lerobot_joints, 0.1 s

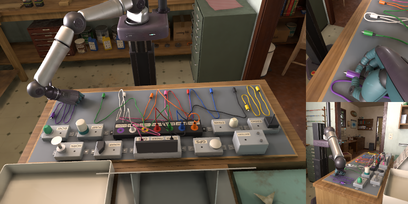R joints 48 89 15 36 -7 99 -118, 402 -334 911, -53 -4 -85, 2 100 -5, 2, tips 18 33 107, 19 56 109, 7 44 66, -10 40 59, -21 40 53. Torso joints 864. Base. Camera 1314 123 1708, -73 -4 -68, 0 100 -6
{"j1.pos": 48.5, "j2.pos": 89.4, "j3.pos": 15.0, "j4.pos": 36.1, "j5.pos": -6.6, "j6.pos": 99.3, "j7.pos": -118.0, "grip.pos": 2, "thumb_x.pos": 18.2, "thumb_y.pos": 32.6, "thumb_z.pos": 106.9, "index_x.pos": 18.5, "index_y.pos": 56.2, "index_z.pos": 108.9, "middle_x.pos": 6.7, "middle_y.pos": 43.7, "middle_z.pos": 65.8, "ring_x.pos": -9.6, "ring_y.pos": 40.4, "ring_z.pos": 58.6, "little_x.pos": -21.2, "little_y.pos": 39.9, "little_z.pos": 53.1, "t1.pos": 863.5, "forward.pos": 0.0, "left.pos": 0.0, "turn_left.pos": 0.0}

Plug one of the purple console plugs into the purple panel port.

{"j1.pos": 48.5, "j2.pos": 89.5, "j3.pos": 15.0, "j4.pos": 36.1, "j5.pos": -6.6, "j6.pos": 99.2, "j7.pos": -118.0, "grip.pos": 0, "thumb_x.pos": 19.2, "thumb_y.pos": 46.6, "thumb_z.pos": 98.9, "index_x.pos": 21.5, "index_y.pos": 41.4, "index_z.pos": 99.3, "middle_x.pos": 6.7, "middle_y.pos": 44.7, "middle_z.pos": 62.8, "ring_x.pos": -10.6, "ring_y.pos": 42.0, "ring_z.pos": 56.7, "little_x.pos": -21.2, "little_y.pos": 40.9, "little_z.pos": 51.0, "t1.pos": 863.4, "forward.pos": 0.0, "left.pos": -0.1, "turn_left.pos": 0.0}
